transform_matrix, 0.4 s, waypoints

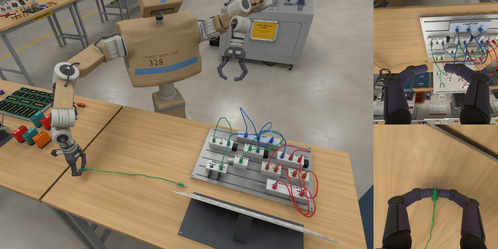R 442 -535 31, 0 0 -100, -94 35 0, 7, tips 0 -13 129, 0 10 130. L 426 198 304, 36 -30 -88, 64 76 0, 30, tips 0 24 129, 0 -23 130. Base. Camera 1204 -277 871, -70 23 -68, 35 94 -4
right matrix: -0.353 -0.936 0.002 0.442 -0.936 0.353 0.003 -0.535 -0.003 0.000 -1.000 0.031; gripper: 0.007; thumb: 0.000 -0.013 0.129; index: 0.000 0.010 0.130
left matrix: -0.676 0.644 0.358 0.426 0.570 0.765 -0.300 0.198 -0.468 0.001 -0.884 0.304; gripper: 0.030; thumb: 0.000 0.024 0.129; index: 0.000 -0.023 0.130
base: 0.000 0.000 0.000

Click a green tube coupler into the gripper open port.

right matrix: -0.652 -0.745 0.140 0.435 -0.710 0.665 0.230 -0.491 -0.265 0.051 -0.963 0.142; gripper: 0.000; thumb: 0.000 0.002 0.119; index: 0.000 -0.012 0.114
left matrix: -0.601 0.722 0.343 0.384 0.661 0.690 -0.295 0.089 -0.450 0.050 -0.892 0.244; index: 0.000 -0.024 0.131
